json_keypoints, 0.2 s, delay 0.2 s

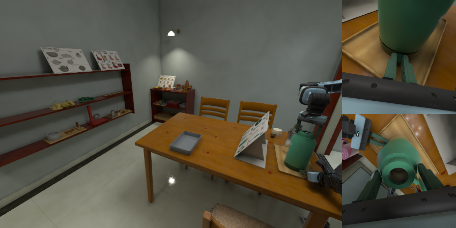R 484 58 998, -1 1 -100, 67 -74 -1, 78. L 479 131 774, 4 -88 -47, -100 -5 0, 11. Base. Camera 1183 913 1413, 13 -93 -36, -99 -13 -1
{"right": {"points": [484.3, 57.4, 1118.4, 450.8, 94.5, 998.8, 516.4, 21.6, 998.0]}, "left": {"points": [474.1, 237.0, 829.9, 463.9, 130.2, 774.0, 495.0, 131.7, 774.1]}, "base": [0.0, 0.0, 0.000]}

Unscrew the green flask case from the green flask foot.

{"right": {"points": [484.7, 56.8, 1118.8, 488.9, 106.8, 999.2, 478.6, 9.3, 998.4]}, "left": {"points": [474.2, 236.9, 830.0, 469.5, 130.3, 774.2, 489.7, 131.3, 774.2]}, "base": [-0.1, -0.1, 0.000]}
